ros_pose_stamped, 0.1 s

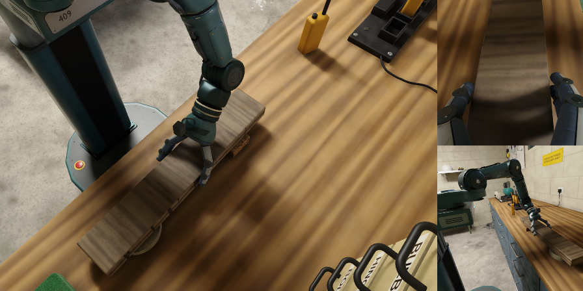R 530 -85 934, 13 -71 -69, -99 -10 -9, 98, tips 0 -55 123, 10 57 124, -10 57 124. Camera 771 -270 1595, -29 37 -88, 76 65 2
pose: {position: {x: 0.5298, y: -0.0854, z: 0.9343}, orientation: {x: 0.670, y: -0.630, z: 0.317, w: 0.233}}
gripper: {position: 0.0977}
thumb: {thumb_x: 0.0000, thumb_y: -0.0548, thumb_z: 0.1227}
index: {index_x: 0.0097, index_y: 0.0573, index_z: 0.1235}
middle: {middle_x: -0.0097, middle_y: 0.0573, middle_z: 0.1236}

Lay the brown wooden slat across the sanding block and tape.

pose: {position: {x: 0.5295, y: -0.0858, z: 0.9346}, orientation: {x: 0.670, y: -0.630, z: 0.317, w: 0.233}}
gripper: {position: 0.1057}
thumb: {thumb_x: 0.0000, thumb_y: -0.0608, thumb_z: 0.1227}
index: {index_x: 0.0097, index_y: 0.0599, index_z: 0.1236}
middle: {middle_x: -0.0097, middle_y: 0.0599, middle_z: 0.1236}
